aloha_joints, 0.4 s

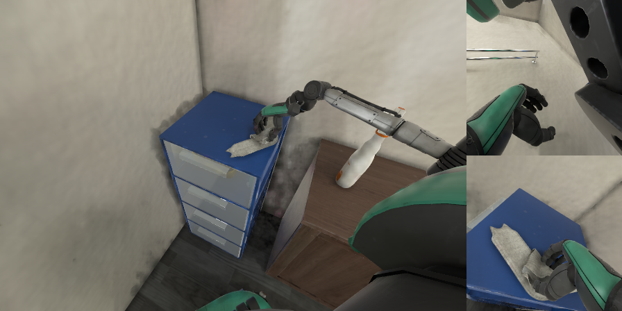R joints 36 71 -33 92 90 -54 -20, 525 -371 235, -2 8 -100, 88 47 2, 39, tips 15 21 124, 21 75 124, 4 75 125, -12 73 121, -28 73 109. L joints -55 13 -5 100 4 70 -1, 198 193 121, 93 -18 -31, -31 5 -95, 42, tips 15 -18 124, 21 -75 125, 4 -76 125, -12 -76 122, -27 -78 109. Torso joints 267. Base. Head -25 41. Camera 119 -36 656, 61 -32 -72, -42 -91 4
[-0.952, 0.227, -0.092, 1.753, 0.072, 1.214, -0.010, 0.44, 0.015, -0.018, 0.124, 0.021, -0.075, 0.125, 0.004, -0.076, 0.125, -0.012, -0.076, 0.122, -0.027, -0.078, 0.109, 0.629, 1.231, -0.573, 1.602, 1.570, -0.947, -0.345, 0.41, 0.015, 0.021, 0.124, 0.021, 0.075, 0.124, 0.004, 0.075, 0.125, -0.012, 0.073, 0.121, -0.028, 0.073, 0.109, 0.267, 0.000, 0.000, 0.000, -0.439, 0.719]

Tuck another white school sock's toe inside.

[-0.952, 0.226, -0.092, 1.753, 0.072, 1.214, -0.010, 0.44, 0.015, -0.018, 0.124, 0.021, -0.075, 0.125, 0.004, -0.076, 0.125, -0.012, -0.076, 0.122, -0.027, -0.078, 0.109, 0.630, 1.230, -0.573, 1.601, 1.570, -0.947, -0.346, 0.27, 0.016, 0.035, 0.122, 0.021, 0.072, 0.125, 0.004, 0.074, 0.125, -0.012, 0.072, 0.122, -0.027, 0.074, 0.110, 0.267, 0.000, 0.000, 0.000, -0.439, 0.719]
